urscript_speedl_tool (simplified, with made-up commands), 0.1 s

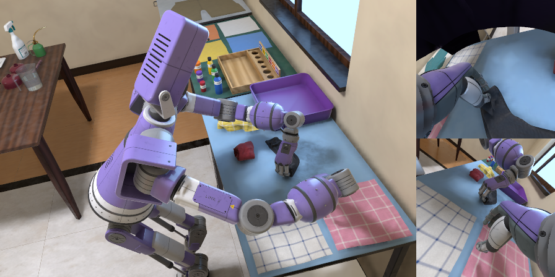R 257 1022 781, 0 100 0, -20 0 98, 48, tips 15 15 124, 21 78 126, 4 79 125, -12 79 122. L 167 1088 993, 6 100 4, 50 -7 86, 4, tips 16 -40 122, 21 -59 124, 4 -59 124, -13 -57 121. Base. Camera 1876, -9 66 75, 99 13 0

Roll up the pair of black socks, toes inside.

right: speedl(in_tool([0.000, 0.000, 0.000, 0.00, 0.00, 0.00]), a=5)
right: rq_move(127)
right: set_thumb([0.000, 0.000, 0.000])
right: set_index([0.000, 0.000, 0.000])
right: set_middle([0.000, 0.000, 0.000])
right: set_ring([0.000, 0.000, 0.000])
left: speedl(in_tool([-0.003, 0.027, -0.041, 0.27, -0.02, -0.05]), a=5)
left: rq_move(255)
left: set_thumb([0.000, 0.000, 0.000])
left: set_index([0.000, 0.000, 0.000])
left: set_middle([0.000, 0.000, 0.000])
left: set_ring([0.000, 0.000, 0.000])
set_base([0.000, 0.000, 0.00])
